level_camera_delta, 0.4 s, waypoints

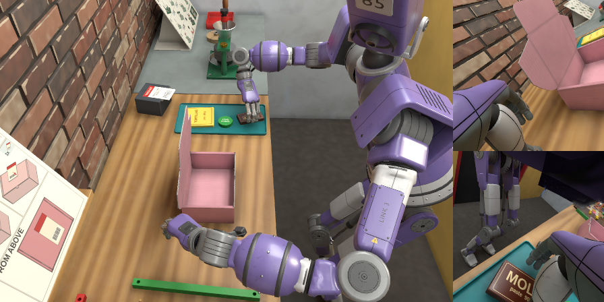R 90 936 1213, 0 100 0, 27 0 -96, 69, tips 15 5 124, 21 88 126, 4 89 126, -12 89 122. L -124 860 577, -21 95 22, 65 31 -70, 42, tips 15 -18 124, 21 -75 125, 4 -75 125, -12 -75 121. Base. Camera 1752, -1 69 73, 100 1 0

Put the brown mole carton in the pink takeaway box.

R500516500500500500500t500500500m500499500r500500500 L500500500500500500501t500500500i500500500m500500500
